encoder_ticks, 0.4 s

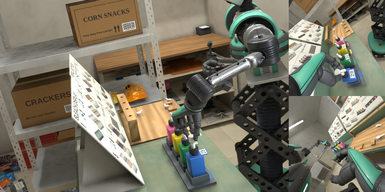R joints -27 12 -2 139 95 -80 14, 197 -5 183, -59 80 -1, 81 59 -1, 51, tips 15 14 124, 24 80 126, 6 80 125, -10 40 66, -21 39 60. L joints 67 96 -67 49 133 -94 -102, 303 680 179, 2 1 -100, -57 82 0, 13, tips 15 -29 124, 25 -54 124, 7 -61 124, -10 -43 55, -22 -41 50. Torso joints 258. Base. Camera 200 1676 707, 22 -91 -34, -97 -17 -17
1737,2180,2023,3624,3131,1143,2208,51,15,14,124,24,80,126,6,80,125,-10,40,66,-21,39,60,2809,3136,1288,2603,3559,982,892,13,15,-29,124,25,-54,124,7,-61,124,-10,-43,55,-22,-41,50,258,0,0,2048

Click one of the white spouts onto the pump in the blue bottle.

1737,2180,2023,3623,3131,1144,2208,51,15,13,124,24,80,126,6,79,125,-10,40,66,-21,39,60,2802,3136,1276,2606,3570,993,885,16,15,-27,124,25,-56,125,6,-63,125,-10,-43,55,-22,-42,50,258,0,0,2048
